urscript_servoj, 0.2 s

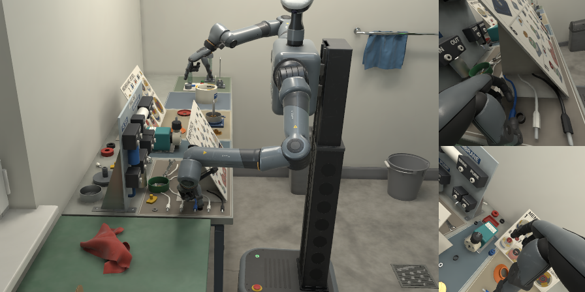R joints -36 99 39 141 77 -55 41, 460 -283 323, -1 0 -100, 97 23 -1, 71, tips 17 -13 122, 29 105 123, 6 44 75, -13 40 67. L joints -10 56 -3 103 92 -74 -47, 389 353 31, -29 -15 -95, -56 83 4, 17, tips 17 -24 107, 26 -70 109, 6 -44 75, -13 -40 67. Torso joints 720. Base. Camera 204 1880 949, 6 -91 -41, -100 -8 1
servoj([-0.6311, 1.7213, 0.6817, 2.4581, 1.3376, -0.9552, 0.7135]) # right
rq_move(67) # right
set_thumb([0.017, -0.013, 0.122]) # right
set_index([0.029, 0.105, 0.123]) # right
set_middle([0.006, 0.044, 0.075]) # right
set_ring([-0.013, 0.040, 0.067]) # right
servoj([-0.1730, 0.9705, -0.0561, 1.7926, 1.6051, -1.2953, -0.8205]) # left
rq_move(210) # left
set_thumb([0.017, -0.024, 0.107]) # left
set_index([0.026, -0.070, 0.109]) # left
set_middle([0.006, -0.044, 0.075]) # left
set_ring([-0.013, -0.040, 0.067]) # left
set_torso([0.720])
set_base([0.000, 0.000, 0.0000])

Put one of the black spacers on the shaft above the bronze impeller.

servoj([-0.6310, 1.7219, 0.6814, 2.4573, 1.3379, -0.9549, 0.7132]) # right
set_index([0.028, 0.105, 0.123]) # right
servoj([-0.1856, 0.9681, -0.0551, 1.7972, 1.6021, -1.2892, -0.8257]) # left
rq_move(209) # left
set_thumb([0.017, -0.023, 0.108]) # left
set_middle([0.006, -0.043, 0.075]) # left
set_base([0.000, 0.000, 0.0001])
